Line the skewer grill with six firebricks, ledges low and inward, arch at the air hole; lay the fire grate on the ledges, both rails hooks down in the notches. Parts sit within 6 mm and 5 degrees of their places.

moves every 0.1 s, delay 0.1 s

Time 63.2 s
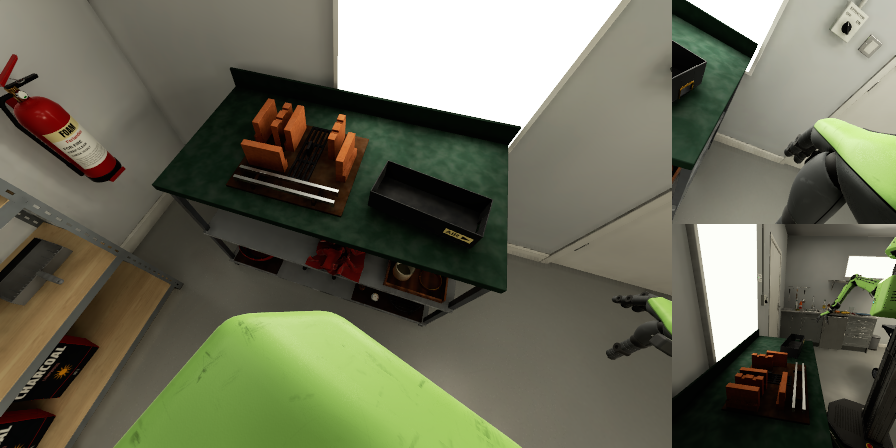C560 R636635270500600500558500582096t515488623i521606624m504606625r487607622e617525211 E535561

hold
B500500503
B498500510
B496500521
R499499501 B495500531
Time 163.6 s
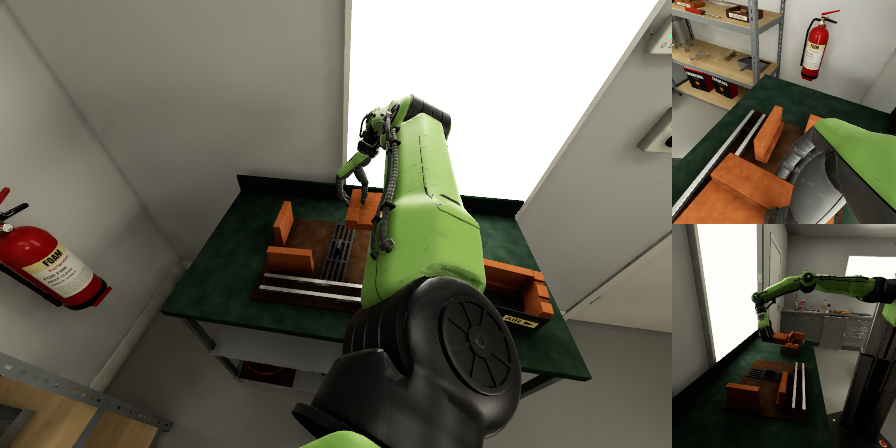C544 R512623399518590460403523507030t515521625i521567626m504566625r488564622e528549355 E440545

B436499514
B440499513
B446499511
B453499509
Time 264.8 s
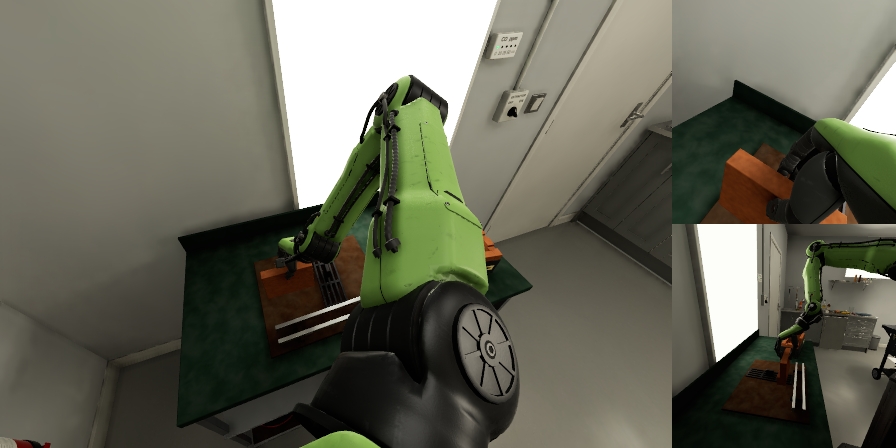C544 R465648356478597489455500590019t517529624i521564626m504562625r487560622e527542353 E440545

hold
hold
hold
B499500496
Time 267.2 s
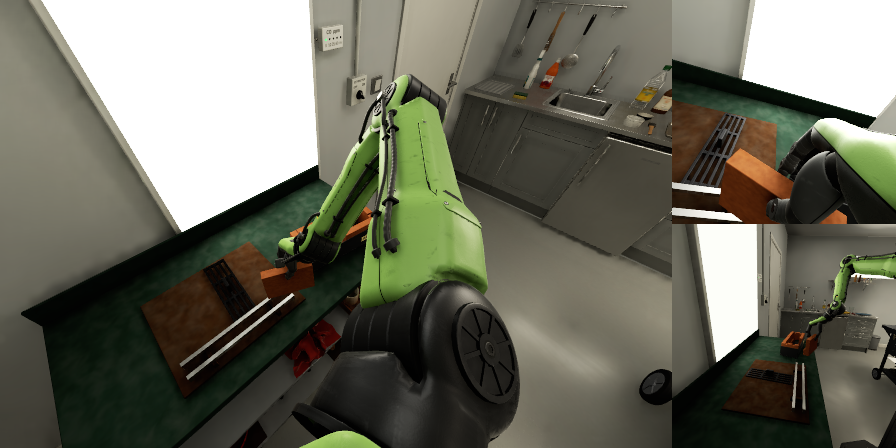C544 R465648355478597489455500590019t517529624i521564626m504562625r487560622e527542353 E440545

R498499511500499501500
R498500523500497501500
R499500538500496501500
R502500549500496502500
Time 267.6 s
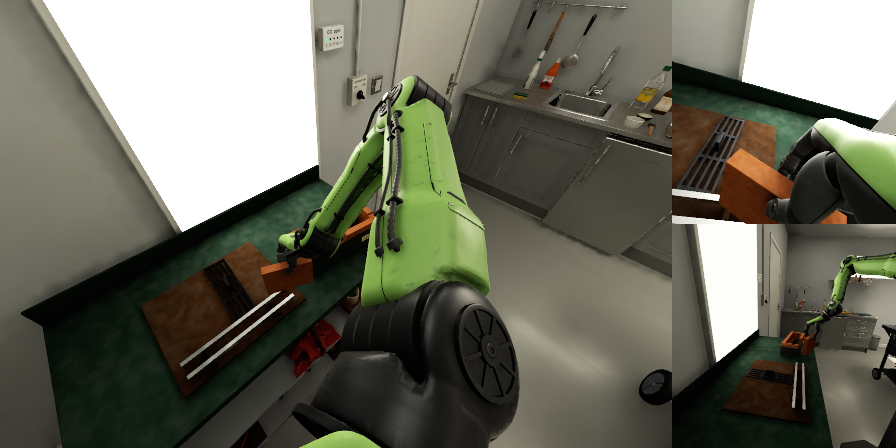C544 R465648361478597489454499589019t517529624i521564626m504562625r487560622e529543353 E440545

R509499554499495502500
R516498552499495501500
R521494550500494501500
R524490547500493502500
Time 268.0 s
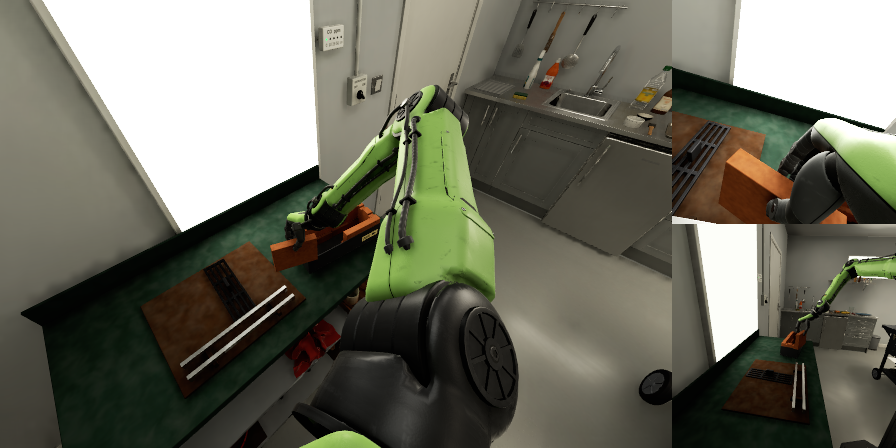C544 R468648383477596486447500585019t517529624i521564626m504562625r487560622e536546352 E440545

R529488544500492503500
R534487539501492503500
R534488530501493502500
R530489521500494501500
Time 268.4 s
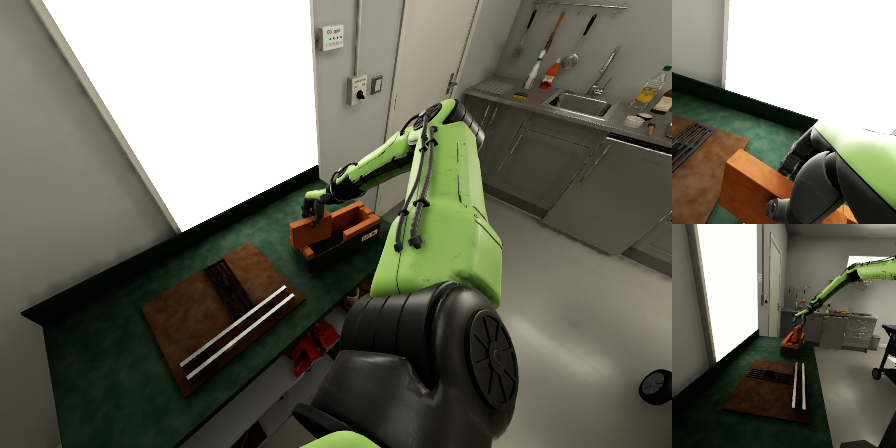C544 R481644402475595483438497578019t517529624i521564626m504562625r487560622e544551350 E440545

R523492513500496501500
R515494508500498501500
R507497503
R502498501500499500500
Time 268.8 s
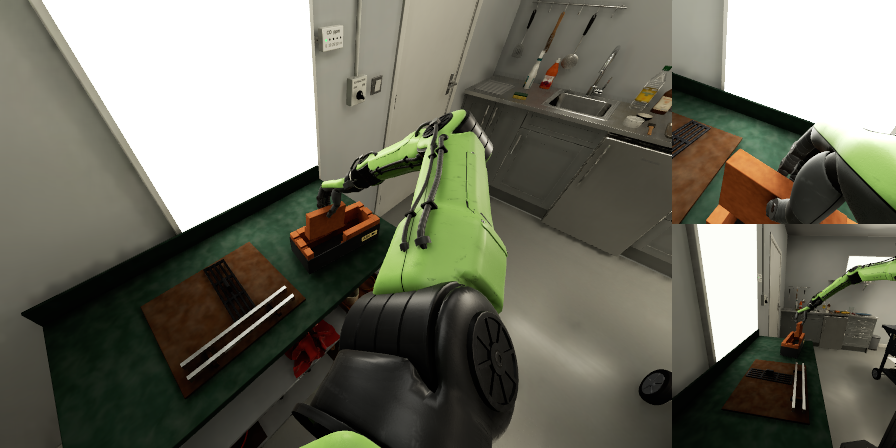C544 R492641409474595481433496574019t517529624i521564626m504562625r487560622e547553349 E440545

hold
hold
hold
hold
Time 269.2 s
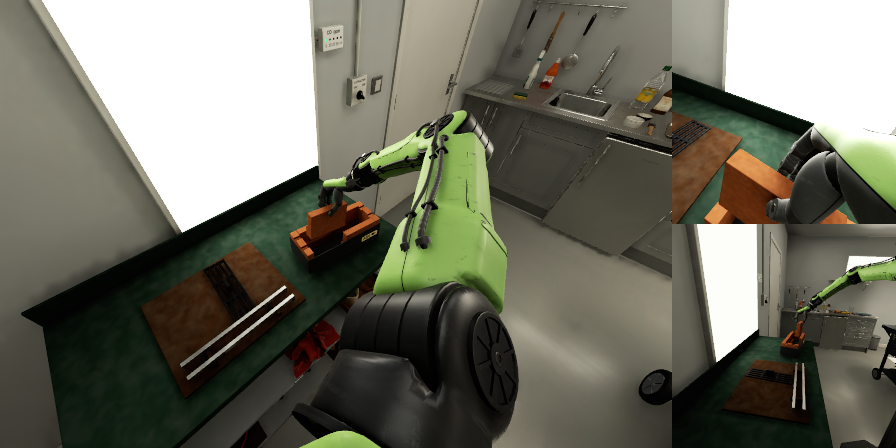C544 R492641409474595481432496574019t517529624i521564626m504562625r487560622e547554349 E440545

hold
R499499500
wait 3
R499504499e499506500
R499513500e499514500
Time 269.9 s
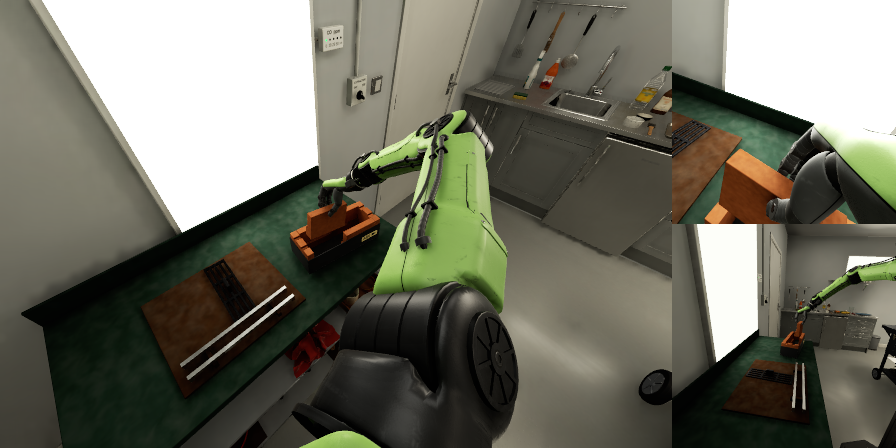C544 R492641409474595481432496574019t517529624i521564626m504562625r487560622e547553349 E440545

R500520500e500521500
R500523501e500522500
R500523501e500522500
R500519500e499521500
